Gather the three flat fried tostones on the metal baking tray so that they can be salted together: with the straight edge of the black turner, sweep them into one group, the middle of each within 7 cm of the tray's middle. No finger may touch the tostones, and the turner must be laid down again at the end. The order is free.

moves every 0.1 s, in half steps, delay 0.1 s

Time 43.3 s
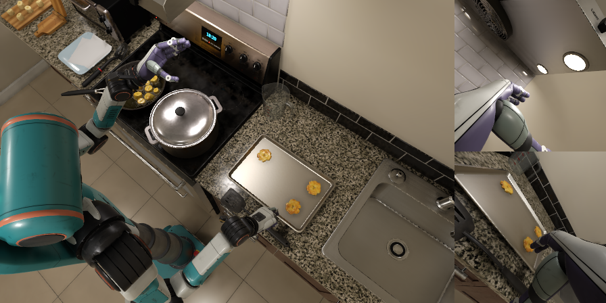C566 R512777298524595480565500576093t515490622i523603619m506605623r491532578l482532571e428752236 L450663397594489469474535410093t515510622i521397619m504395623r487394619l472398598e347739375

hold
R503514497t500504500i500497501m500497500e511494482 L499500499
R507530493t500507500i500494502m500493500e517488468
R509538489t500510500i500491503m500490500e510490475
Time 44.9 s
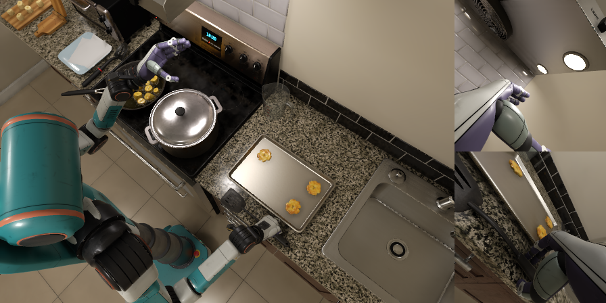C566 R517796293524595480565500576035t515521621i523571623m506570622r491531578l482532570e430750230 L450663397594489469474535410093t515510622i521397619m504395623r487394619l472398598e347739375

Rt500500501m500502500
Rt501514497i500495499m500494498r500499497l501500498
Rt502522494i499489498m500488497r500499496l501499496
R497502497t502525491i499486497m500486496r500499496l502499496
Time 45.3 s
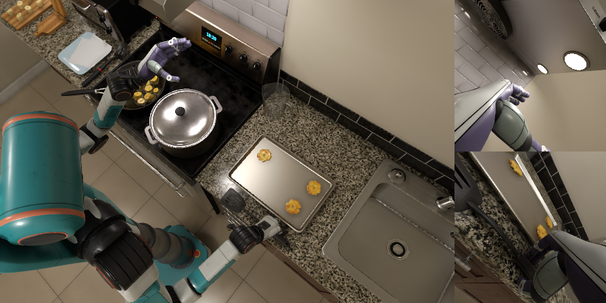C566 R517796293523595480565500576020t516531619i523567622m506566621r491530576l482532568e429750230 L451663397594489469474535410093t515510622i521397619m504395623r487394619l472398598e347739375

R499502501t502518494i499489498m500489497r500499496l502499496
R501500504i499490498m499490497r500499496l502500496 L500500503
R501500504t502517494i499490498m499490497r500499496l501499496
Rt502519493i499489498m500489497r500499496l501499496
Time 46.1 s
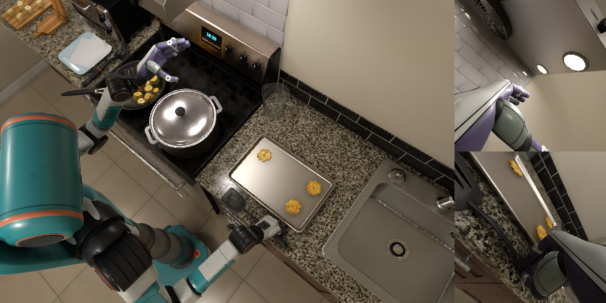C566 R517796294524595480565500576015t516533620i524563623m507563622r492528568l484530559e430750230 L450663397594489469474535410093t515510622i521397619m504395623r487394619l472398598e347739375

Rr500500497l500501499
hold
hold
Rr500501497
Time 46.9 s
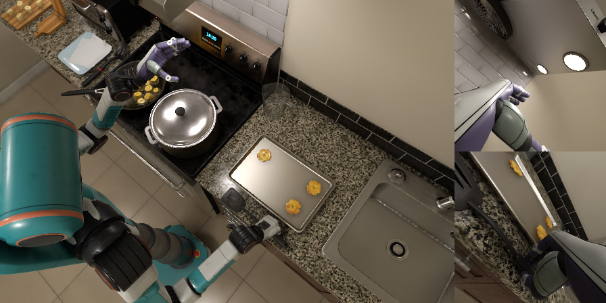C566 R517796294524595480565500576015t516533620i524563623m507563622r492528565l483531557e430750230 L450663397594489469474535410093t515510622i521397619m504395623r487394619l472398598e347739375

R499460499496500496500
R500432503493500493500
R498412507491500490500
R501402513487502488500
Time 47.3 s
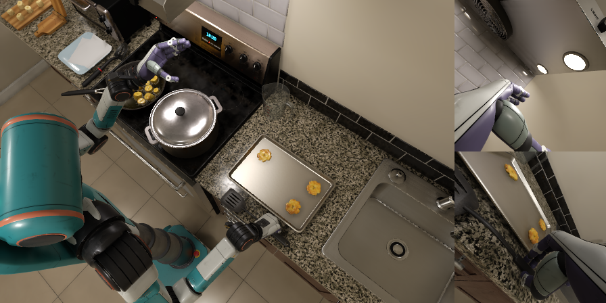C566 R517782294529592475565500576015t516533620i524563623m507562622r492528565l483531557e431750230 L450663397594489469474535410093t515510622i521397619m504395623r487394619l472398598e347739375

R503402521484506485500
R508406536480508483500
R507412547478510482500
R511422557476512482500
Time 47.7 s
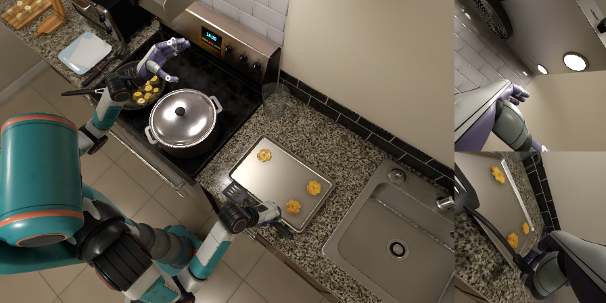C566 R518762301539583461569502572015t516533620i524563623m507562622r492528565l483531557e440753242 L450663397595489469474535410093t515510622i521397619m504395623r487394619l472398598e347739375

R512434564474512480500
R510440571474512480500
R507442574474512480500t503521491r500500498l501500500
R504448577474514480500
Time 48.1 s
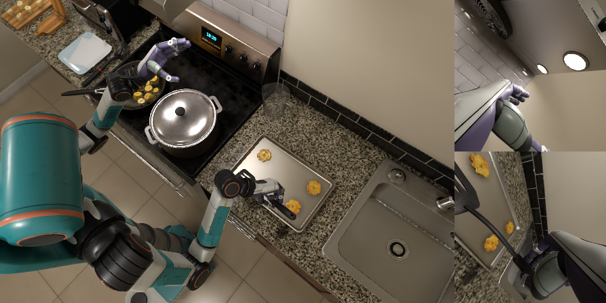C566 R521747315545567442576505565014t516533620i524563623m507562622r492528565l483531557e451752263 L451663397594490469474535410093t515510622i521397619m504395623r487394619l472398598e347739375

R502458581476514482500
R502466587476512482500
R502472589474510480500
R500480591476512479500
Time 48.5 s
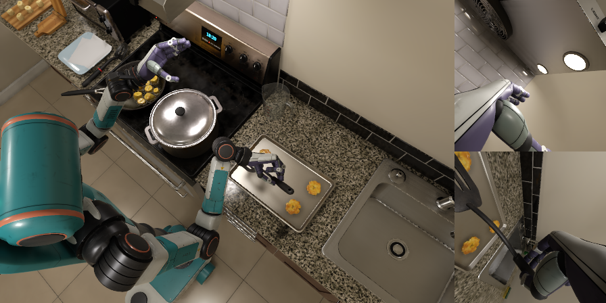C566 R522739334547547425583505556014t517533620i524563623m507562622r492528564l484531556e458746285 L450663397594490469474535410093t515510622i521397619m504395623r487394619l472398598e347739375

R500488594477512480500
R498498598476512482500
R497504596476510482500e507438595
R497506578481508485500e514438579
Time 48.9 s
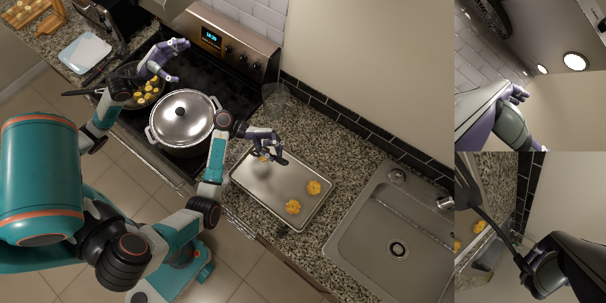C566 R521737355545524414588501547014t517533620i524563623m507561621r492528564l484531556e459734307 L450663397595490469474535410093t515510622i521397619m504395623r487394619l472398598e347739375

R498506552488506489500e512448559
R500506524495502497500
hold
hold
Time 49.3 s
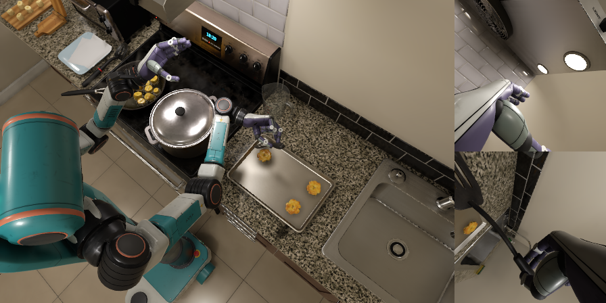C566 R521738362543517411590500544014t517533620i524563623m507561621r492528564l484531556e461727314 L451663398594490469474535410093t515510622i521397619m504395623r487394619l472398598e347739375

R499498496
R501500501500500500500 L500500500
R499508511493496498500 L500500503
R495512515489492497500e502494506
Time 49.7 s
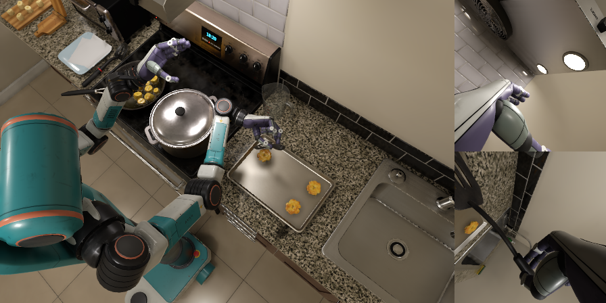C566 R521738363544515412589500545014t517533620i524563623m507561621r492528564l484531556e460727315 L451663397594490469474535410093t515510622i521397619m504395623r487394619l472398598e347739375

R495516512490492495500e504494502 L499498499
R500520506495494497500e503498500
R503522497497496500500e504502496
R505516488e511506488
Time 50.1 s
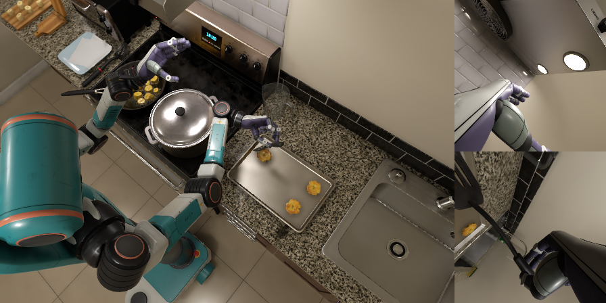C566 R521742364549509413587501549014t517533620i524563623m507561621r492528564l484531556e461726315 L451663397594490469474535410093t515510622i521397619m504395623r487394619l472398598e347739375

R508508476e514512480
R513502470e517518471
R518500463500502500500t503523490i498486496m499490496l500500501
R518498460
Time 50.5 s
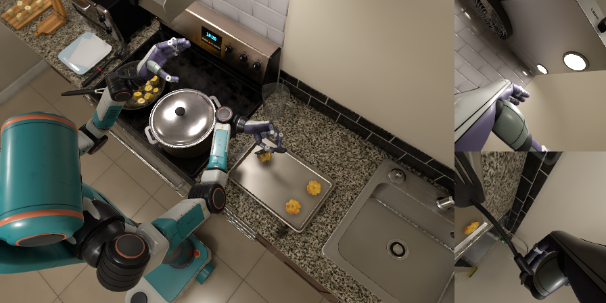C566 R524744358549509413587501549013t517534620i524563623m506560621r492528564l483531556e465730309 L451663397594490469474535410093t515510622i521397619m504395623r487394619l472398598e347739375

R520496456
R520498450i497485496m499492497 L497498497
R521500452
R524500455
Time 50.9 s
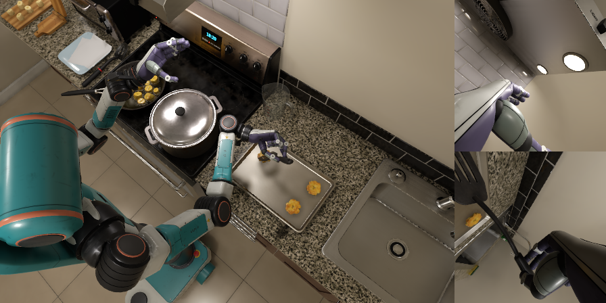C566 R528743349549509413587501549013t517534620i524564623m506560621r492528564l483531556e469734299 L450663397594490469474535410093t515510622i521397619m504395623r487394619l472398598e347739375

R521500460
R515494468
R505478485
R503460500499498499500e504498496
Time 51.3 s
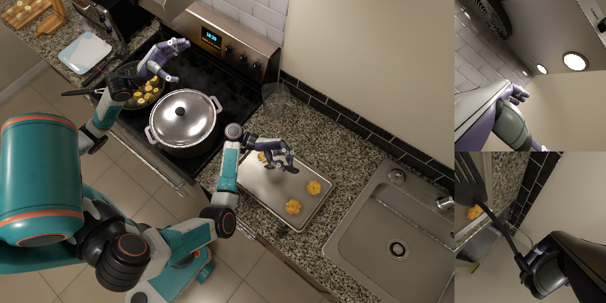C566 R532742342548509413587501549013t517534620i524564623m505559621r492528564l483531556e472735292 L450663397594489469474535410093t515510622i521397619m504395623r487394619l472398598e347739375

R515452508493490493500e497502497
R532454506485484486500e505502485
R545470500481480482500
R551484495480476480500t501523490i497483495
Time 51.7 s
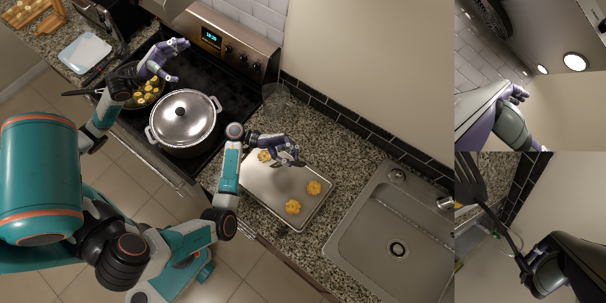C566 R539732343558496418582498558013t517534620i524564623m505559621r492528564l483531556e474735289 L450663397594489469474535410093t515510622i521397619m504395623r487394619l472398598e347739375

R550494493478474482500
R546496494478474482500
R543498491479474479500
R543502488479474479500
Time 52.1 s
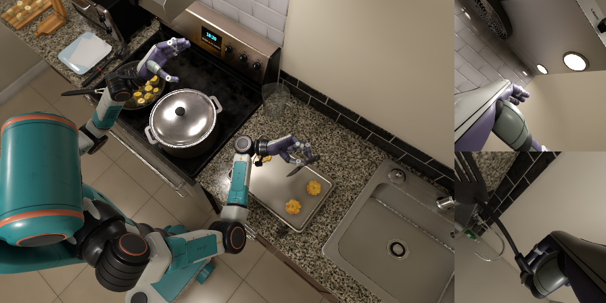C566 R550731343570474433568498573013t516534620i523564623m505560621r492528564l483531556e481734278 L450663397594489469474535410093t515510622i521397619m504395623r487394619l472398598e347739375

R542506487478476482500
R539508484478476482500
R534508484481476482500 L499498499
R529510485484478485500
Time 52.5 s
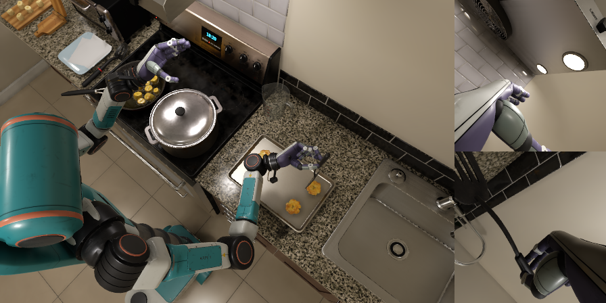C566 R559732340575455452554502584013t516534620i523564623m505560621r492528564l483531556e486731267 L450663397594489469474535410093t515510622i521397619m504395623r487394619l472398598e347739375

R522508491488486489500
R512504495495492494500
R503500497499496499500
hold
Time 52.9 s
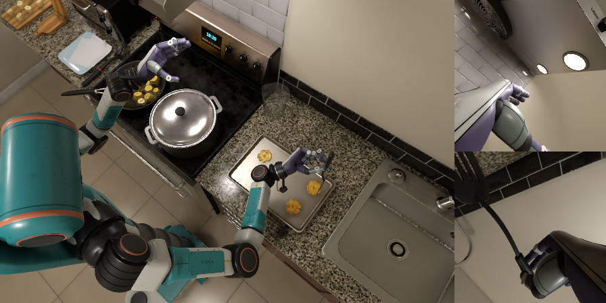C566 R562733339576448461547504588013t516534620i523564623m505560621r492528564l483531556e488730263 L450663397594489469474535410093t515510622i521397619m504395623r487394619l472398598e347739375

R500498497
hold
hold
hold
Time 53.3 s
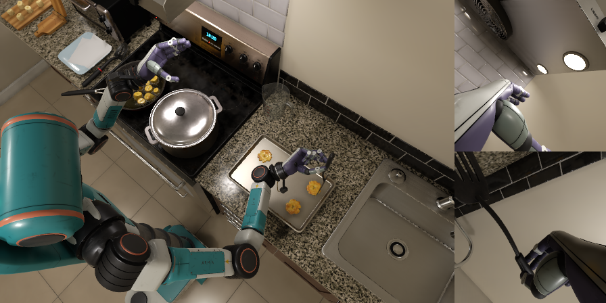C566 R562733339576448461548504588013t516534620i523564623m505560621r492528564l483531556e488730263 L451663397594490469474535410093t515510622i521397619m504395623r487394619l472398598e347739375

R497498500
hold
R499498499
hold
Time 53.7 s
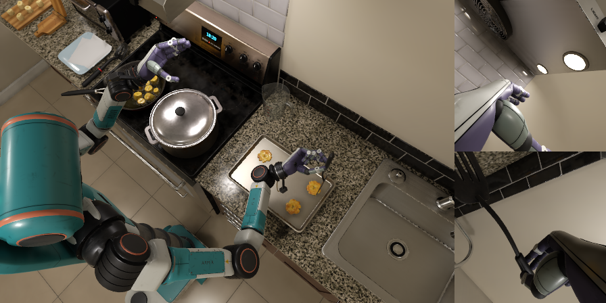C566 R562733339576448461548504588013t516534620i523564623m505560621r492528564l483531556e488730263 L451663397594489469474535410093t515510622i521397619m504395623r487394619l472398598e347739375

hold
R515504490500500503500
R532510479501498507500t501522490m501493498
R537516475504498510500
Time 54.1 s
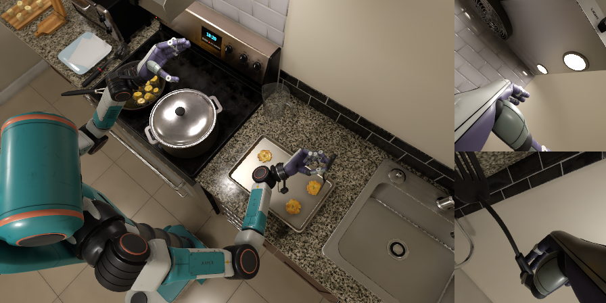C566 R565734337578451461547505588013t516534620i523564623m506560622r492528564l483531556e489729261 L450663397594489469474535410093t515510622i521397619m504395623r487394619l472398598e347739375

R531518481502498509500
R515520490t502523490i498482495m499490497
R499518499501498501500t502509496i500492497m499492496
R483512507501496501500m499492496
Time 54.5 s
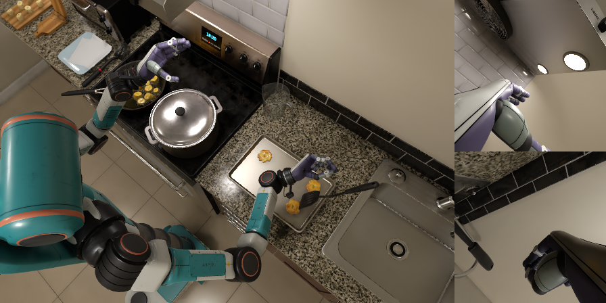C566 R569738334580454462545506589000t515547616i522554621m506553620r492528564l483531556e489729261 L450663397595489469474535410093t515510622i521397619m504395623r487394619l472398598e347739375

R475504514500492500500t500490507i501506502m501503503r499503514l499501514
R471500515500490500500t499493506i501505501m501502503
R468498515500490500500t499495505m501500502
R477498510500492500500t500502501i500501500m500496500
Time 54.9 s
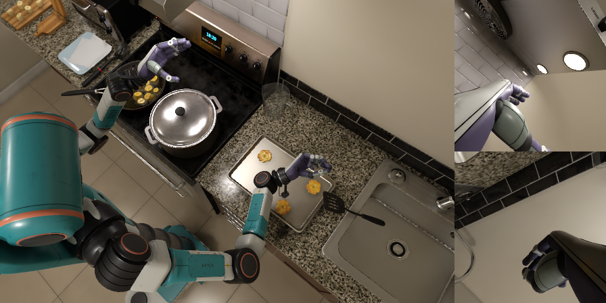C566 R563739338583455467540506592001t515541622i524559622m507554623r491531578l482532569e488730259 L451663397594489469474535410093t515510622i521397619m504395623r487394619l472398598e347739375

Ri500501500m500497500
Ri500501501
Rt500502500
hold
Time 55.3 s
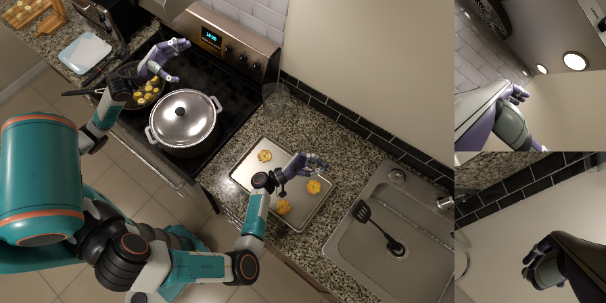C566 R562739338583455468538506592000t515542622i524560622m507553623r491531579l482532570e488730258 L451663397594489469474535410093t515510622i521397619m504395623r487394619l472398598e347739375

Ri500498500
Ri500495499
hold
Ri500495499
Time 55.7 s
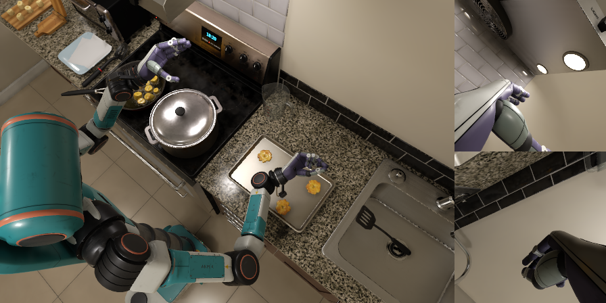C566 R562739338583455468538506592000t515543622i524556621m507553623r491531579l482532570e488730258 L451663397594489469474535410093t515510622i521397619m504395623r487394619l472398598e347739375

Rt500497500i500499500m500503500 L496498501
R500498497501500501500t500494500i500504501m500506500 L481494509503498503500
R502498496504500504500t500491500i500508502m500509500 L466492519502498506500
R502498496504500504500t500489500i500510502m500510500 L457492524501498507500
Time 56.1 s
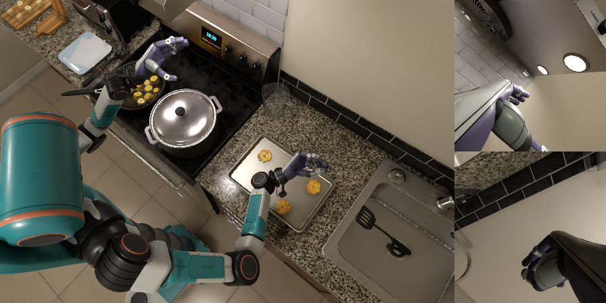C566 R563739338584456468538505592006t515537622i524558622m507559623r491531579l482532570e488730258 L447662399595492470474535410093t515510622i521397619m504395623r487394619l472398598e342737377

R503498495505500506500t500489500i500511501m500511500 L453490526502498509500
R509498486511502512500t500489500i500512501m500511500 L453488523504498507500
R512496481516502518500t500490500i500511500m500510500 L453488523504498507500
R516492475520502522500i500506500 L451488520505498509500
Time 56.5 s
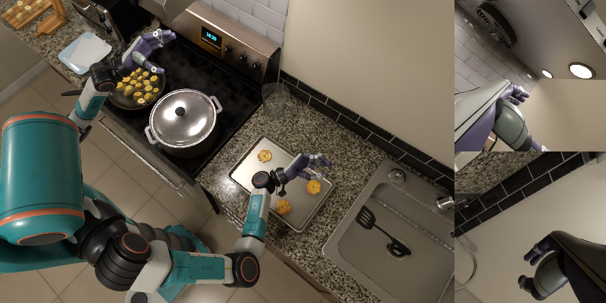C566 R565739335587467464539501592034t515524622i524573624m507572623r491531579l482532570e488729256 L437660405596498471473536410093t515510622i521397619m504395623r487394619l472398598e329729382

R519492473523504525500 L449488518504496510500
R521494476524504527500 L451488520502496509500
R524494476524502527500 L452488521504496507500
R523494474524502527500 L451486517504498507500
